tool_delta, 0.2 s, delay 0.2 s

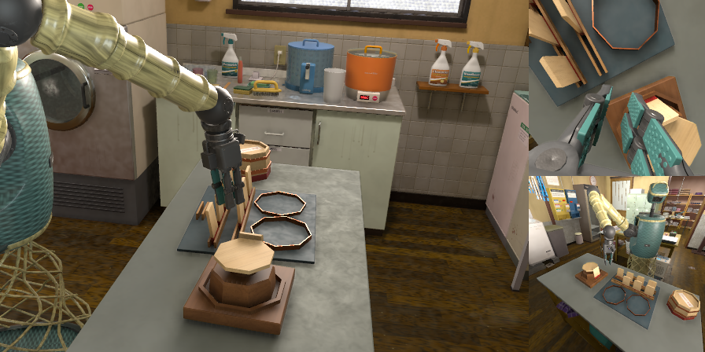R -60 541 1091, 17 99 2, 64 -10 -76, 24. Camera 724, 2 40 91, 100 -4 0

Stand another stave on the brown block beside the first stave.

R503486499502500534500
